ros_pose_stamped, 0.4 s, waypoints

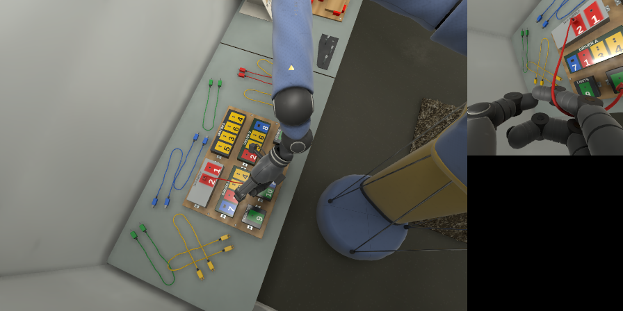R 632 -411 1157, 61 1 -79, -79 -1 -61, 0, tips 0 -22 167, 15 -10 163, -15 -26 118. Base. Camera 723 -280 2005, -15 -29 -95, -80 59 -5
pose: {position: {x: 0.6319, y: -0.4111, z: 1.1567}, orientation: {x: -0.675, y: 0.662, z: -0.226, w: 0.233}}
gripper: {position: 0.0000}
thumb: {thumb_x: 0.0000, thumb_y: -0.0216, thumb_z: 0.1673}
index: {index_x: 0.0152, index_y: -0.0095, index_z: 0.1633}
middle: {middle_x: -0.0152, middle_y: -0.0257, middle_z: 0.1185}
base: {forward: 0.0000, left: 0.0000, turn_left: 0.000}

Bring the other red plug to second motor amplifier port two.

pose: {position: {x: 0.6698, y: -0.3656, z: 1.1475}, orientation: {x: -0.640, y: 0.698, z: -0.236, w: 0.215}}
thumb: {thumb_x: 0.0000, thumb_y: -0.0208, thumb_z: 0.1671}
index: {index_x: 0.0152, index_y: -0.0133, index_z: 0.1606}
middle: {middle_x: -0.0152, middle_y: -0.0250, middle_z: 0.1182}
base: {forward: 0.0000, left: 0.0000, turn_left: -0.001}
